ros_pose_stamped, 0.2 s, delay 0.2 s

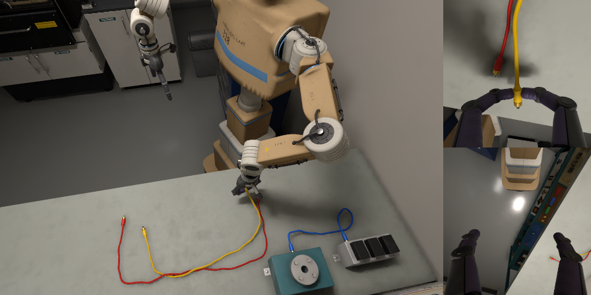R 409 -29 330, 0 0 -100, 0 100 0, 126, tips 0 -74 146, 0 74 147. L 296 396 45, -1 -5 -100, 100 -7 0, 7, tips 0 13 129, 0 -11 129. Base. Camera 561 694 941, -27 -49 -83, -86 52 -3
right_pose: {position: {x: 0.4095, y: -0.0286, z: 0.3304}, orientation: {x: 0.000, y: -1.000, z: 0.001, w: 0.001}}
right_gripper: {position: 0.1261}
right_thumb: {thumb_x: 0.0000, thumb_y: -0.0744, thumb_z: 0.1461}
right_index: {index_x: 0.0000, index_y: 0.0736, index_z: 0.1467}
left_pose: {position: {x: 0.2957, y: 0.3963, z: 0.0451}, orientation: {x: 0.731, y: 0.682, z: -0.020, w: 0.018}}
left_gripper: {position: 0.0072}
left_thumb: {thumb_x: 0.0000, thumb_y: 0.0127, thumb_z: 0.1289}
left_index: {index_x: 0.0000, index_y: -0.0111, index_z: 0.1289}
base: {forward: 0.0000, left: 0.0000, turn_left: 0.000}

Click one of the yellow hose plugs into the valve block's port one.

right_pose: {position: {x: 0.4086, y: -0.0281, z: 0.3308}, orientation: {x: 0.000, y: -1.000, z: 0.001, w: 0.001}}
left_pose: {position: {x: 0.2317, y: 0.4269, z: 0.0785}, orientation: {x: 0.582, y: 0.813, z: -0.015, w: 0.018}}
left_gripper: {position: 0.0000}
left_thumb: {thumb_x: 0.0000, thumb_y: 0.0002, thumb_z: 0.1210}
left_index: {index_x: 0.0000, index_y: 0.0084, index_z: 0.1163}
base: {forward: -0.0001, left: 0.0001, turn_left: -0.001}
